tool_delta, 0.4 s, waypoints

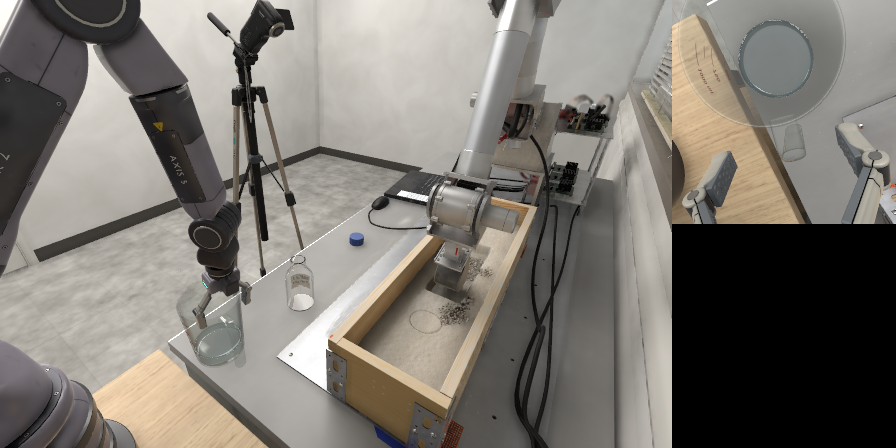R -202 430 447, -14 98 15, 71 0 70, 74. Camera 593, 0 49 87, 100 0 0

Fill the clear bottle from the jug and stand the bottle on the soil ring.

R500500539500500500473
